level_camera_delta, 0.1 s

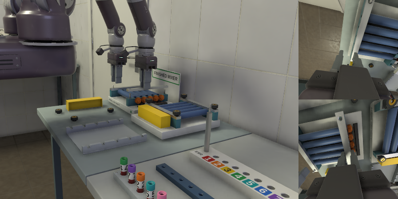R -10 233 1106, 0 100 -1, 52 -1 -85, 17. L -145 238 1246, 0 100 0, 52 0 -85, 32. Base. Camera 339, 1 25 97, 100 -3 0

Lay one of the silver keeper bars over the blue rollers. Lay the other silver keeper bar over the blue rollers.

R500503500500500500483 L500500500500500500500 B500500500
